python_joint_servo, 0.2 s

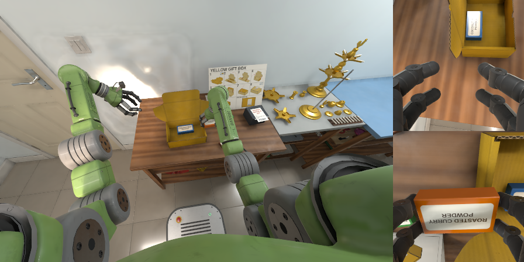R joints -4 -3 68 45 41 -122 -48, 595 -166 891, 21 1 -98, -6 100 -1, 84, tips 18 -51 147, 18 49 146, -18 49 147, -18 -51 147. L joints 19 32 63 13 90 -136 47, 643 230 1027, 13 -58 -80, -99 -8 -11, 44, tips 19 30 146, 18 -30 147, -18 -30 147, -18 30 147. Torso joints 682. Base. Head -8 55. Camera 106 -9 1518, 57 -8 -82, -14 -99 0
right.servo_j([-0.065, -0.044, 1.191, 0.785, 0.722, -2.122, -0.835])
right.gripper.move(0.084)
right.move_thumb(0.018, -0.051, 0.147)
right.move_index(0.018, 0.049, 0.146)
right.move_middle(-0.018, 0.049, 0.147)
right.move_ring(-0.018, -0.051, 0.147)
left.servo_j([0.325, 0.553, 1.092, 0.230, 1.564, -2.382, 0.822])
left.gripper.move(0.044)
left.move_thumb(0.019, 0.030, 0.146)
left.move_index(0.018, -0.030, 0.147)
left.move_middle(-0.018, -0.030, 0.147)
left.move_ring(-0.018, 0.030, 0.147)
torso.move(0.682)
base.move(0.000, 0.000, 0.000)
head.move(-0.141, 0.959)

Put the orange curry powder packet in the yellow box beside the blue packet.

right.servo_j([-0.182, -0.054, 1.212, 0.767, 0.703, -2.122, -0.718])
right.gripper.move(0.069)
right.move_thumb(0.018, -0.041, 0.147)
right.move_index(0.018, 0.032, 0.145)
right.move_middle(-0.018, 0.032, 0.146)
right.move_ring(-0.018, -0.033, 0.146)
left.servo_j([0.324, 0.555, 1.091, 0.230, 1.565, -2.381, 0.822])
left.move_thumb(0.019, 0.031, 0.146)
left.move_middle(-0.018, -0.031, 0.147)
